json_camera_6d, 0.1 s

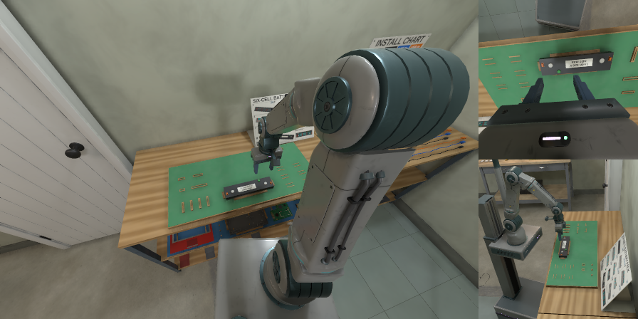R 105 40 686, 0 66 76, -96 20 -17, 60. Base. Camera 719, 0 -66 -75
{"arm": {"position": [0.105, 0.040, 0.686], "rotation": [0.266, 0.728, -0.633, -0.964, 0.204, -0.171], "gripper": 0.060}, "base": [0.000, 0.000, 0.000]}

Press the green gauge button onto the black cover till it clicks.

{"done": true}
